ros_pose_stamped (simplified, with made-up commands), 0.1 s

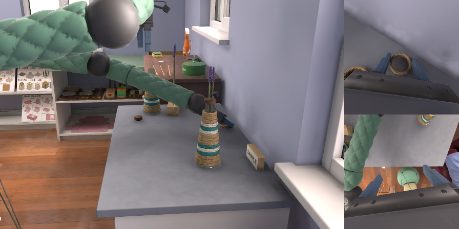R 740 -4 413, 0 0 -100, 0 -100 0, 110. L 1157 93 26, 81 15 -57, 18 -98 0, 56. Base. Camera 462 -1205 574, 29 90 -33, 95 -31 0
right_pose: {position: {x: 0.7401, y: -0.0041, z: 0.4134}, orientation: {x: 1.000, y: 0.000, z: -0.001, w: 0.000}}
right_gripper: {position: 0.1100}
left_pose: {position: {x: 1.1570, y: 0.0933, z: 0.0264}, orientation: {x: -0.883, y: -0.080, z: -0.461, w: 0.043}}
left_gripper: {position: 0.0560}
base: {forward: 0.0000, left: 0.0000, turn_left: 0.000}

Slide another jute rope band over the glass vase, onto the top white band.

right_pose: {position: {x: 0.7400, y: -0.0046, z: 0.4135}, orientation: {x: 1.000, y: 0.000, z: -0.001, w: 0.001}}
left_pose: {position: {x: 1.1423, y: 0.1071, z: 0.0555}, orientation: {x: -0.882, y: -0.087, z: -0.460, w: 0.048}}
left_gripper: {position: 0.0473}
base: {forward: 0.0000, left: 0.0001, turn_left: 0.001}
